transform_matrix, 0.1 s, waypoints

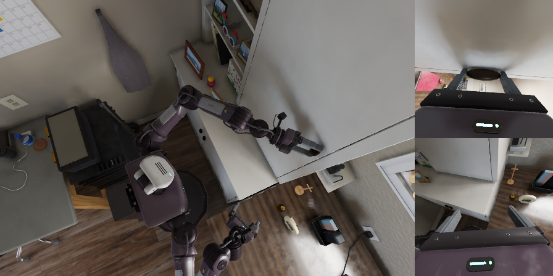R 359 -267 288, 59 34 -73, 39 -92 -11, 110. L 635 -147 575, 67 -74 0, 0 0 100, 75. Camera 210 -175 1384, 12 27 -96, 91 -41 0
right matrix: 0.708 0.388 0.590 0.359 0.221 -0.915 0.337 -0.267 0.671 -0.109 -0.733 0.288; gripper: 0.110
left matrix: 0.740 -0.001 0.673 0.635 0.673 -0.004 -0.740 -0.147 0.003 1.000 -0.003 0.575; gripper: 0.075

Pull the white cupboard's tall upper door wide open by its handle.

right matrix: 0.707 0.388 0.591 0.359 0.221 -0.915 0.337 -0.267 0.672 -0.107 -0.733 0.288
left matrix: 0.793 0.000 0.609 0.574 0.609 -0.004 -0.793 -0.143 0.003 1.000 -0.003 0.575; gripper: 0.065
